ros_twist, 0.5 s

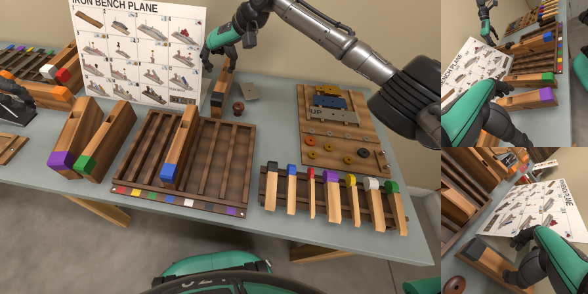R 653 -89 919, 17 -7 -98, 36 93 -1, 46, tips 15 17 125, 24 77 126, 7 77 126, -10 40 66, -21 39 60. L 467 401 969, 0 0 -100, -34 94 0, 96, tips 15 12 123, 21 -106 124, 4 -106 125, -13 -107 122, -28 -104 102. Base. Camera 133 -11 1276, 55 -9 -83, -14 -99 2

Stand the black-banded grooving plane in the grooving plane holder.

right_twist: {linear: {x: 0.048, y: -0.030, z: -0.025}, angular: {x: -0.02, y: -0.04, z: 0.00}}
right_gripper: {position: 0.046}
right_thumb: {thumb_x: 0.000, thumb_y: 0.000, thumb_z: 0.000}
right_index: {index_x: 0.000, index_y: 0.000, index_z: 0.000}
right_middle: {middle_x: 0.000, middle_y: 0.000, middle_z: 0.000}
right_ring: {ring_x: 0.000, ring_y: 0.000, ring_z: 0.000}
right_little: {little_x: 0.000, little_y: 0.000, little_z: 0.000}
left_twist: {linear: {x: 0.000, y: 0.000, z: 0.000}, angular: {x: 0.00, y: 0.00, z: 0.00}}
left_gripper: {position: 0.096}
left_thumb: {thumb_x: 0.000, thumb_y: 0.000, thumb_z: 0.000}
left_index: {index_x: 0.000, index_y: 0.000, index_z: 0.000}
left_middle: {middle_x: 0.000, middle_y: 0.000, middle_z: 0.000}
left_ring: {ring_x: 0.000, ring_y: 0.000, ring_z: 0.000}
left_little: {little_x: 0.000, little_y: 0.000, little_z: 0.000}
cmd_vel: {linear: {x: 0.000, y: 0.000}, angular: {z: 0.000}}
